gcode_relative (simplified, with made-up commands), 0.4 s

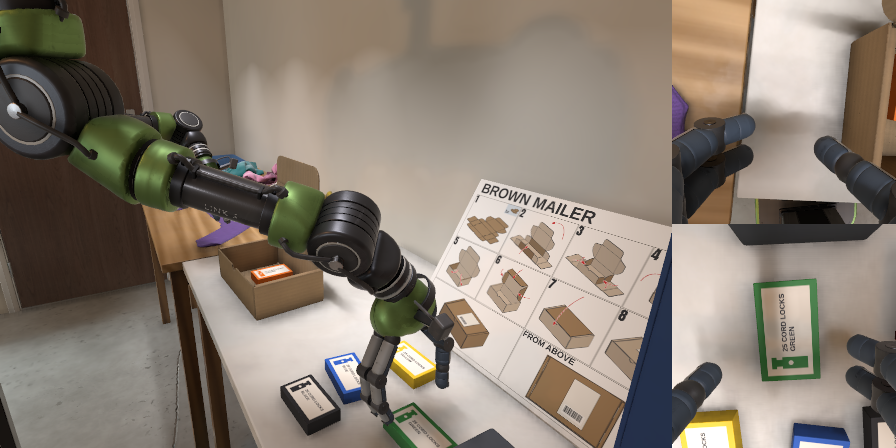R 409 -510 842, 0 -21 -98, -100 9 -2, 84, tips 0 -51 146, 12 50 147, -12 50 147. L 438 181 901, 23 -13 -97, -11 -99 10, 40, tips 0 29 145, 12 -28 147, -12 -28 147. Base. Camera 71 -806 1222, 56 76 -32, 81 -59 -1

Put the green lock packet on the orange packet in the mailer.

T1 G91 G1 X-1.8 Y-0.8 Z-10.0 A0.0 B0.0 C-0.9 S75.9
T1 M100 (thumb) 0.0 4.3 -0.1
T1 M100 (index) 0.0 -3.8 0.0
T1 M100 (middle) 0.0 -4.4 0.0
T2 G91 G1 X-0.3 Y0.4 Z0.1 A0.0 B0.0 C0.0 S40.3
